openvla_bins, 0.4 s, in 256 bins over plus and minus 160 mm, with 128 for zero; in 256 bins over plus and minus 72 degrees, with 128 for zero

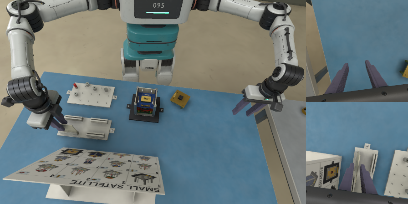R -375 96 669, -9 51 86, 7 -86 51, 20. L 399 46 728, -8 51 86, -99 -11 -3, 52. Base. Camera 1603, 8 -51 -86

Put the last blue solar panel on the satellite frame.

128 128 128 128 128 128 0 128 128 128 128 128 128 103 128 128 128
